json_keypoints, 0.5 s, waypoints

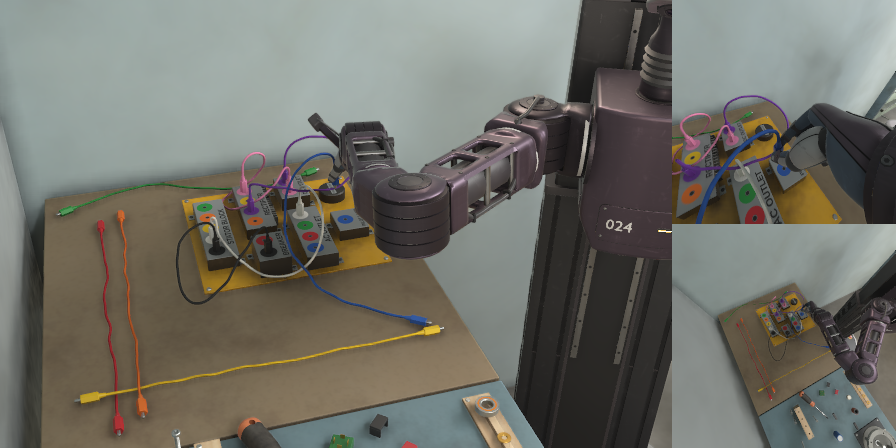R -16 -479 125, -21 -56 -80, -94 34 1, 1, tips 12 30 105, 14 50 106, 5 38 52, -9 36 47, -18 35 43. Base. Camera 1180 -175 829, -81 -21 -55, -24 97 -1
{"arm": {"points": [8.9, -411.8, 221.3, -5.9, -482.2, 124.7, -25.9, -475.0, 124.8], "thumb": [12.2, 30.1, 104.6], "index": [13.7, 49.7, 105.8], "middle": [5.1, 38.1, 52.1], "ring": [-8.9, 35.7, 47.1], "little": [-18.3, 34.9, 42.8]}, "base": [0.0, 0.0, 0.000]}

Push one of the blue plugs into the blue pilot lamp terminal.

{"arm": {"points": [3.0, -398.3, 176.8, -26.7, -470.1, 84.9, -44.1, -460.2, 84.9], "thumb": [14.2, 42.2, 100.5], "index": [15.3, 37.4, 101.5], "ring": [-8.1, 35.0, 47.8], "little": [-17.9, 35.0, 43.4]}, "base": [0.6, 0.2, 0.000]}
